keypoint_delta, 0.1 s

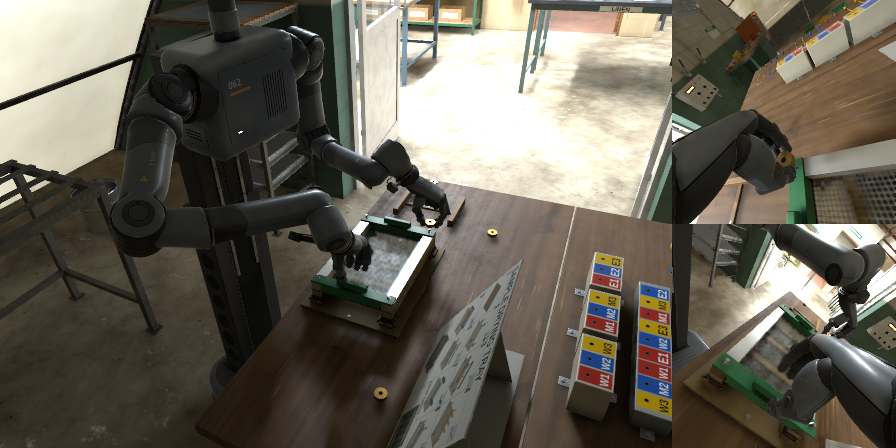R -19 757 898, 0 100 0, 43 0 90, 40, tips 17 18 124, 26 75 124, 6 75 124, -15 75 121. L 207 773 1108, 1 100 1, -100 1 10, 18, tips 16 -31 123, 25 -65 124, 6 -65 124, -13 -42 57. Base. Camera 893, -4 57 82, 100 6 0

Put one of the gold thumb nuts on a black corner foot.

R500500500498499497502499505t500500500i500500500m500499500r500500500 L500502501514499496485499499t504473489i499515495m500514494r500501501 B500500500
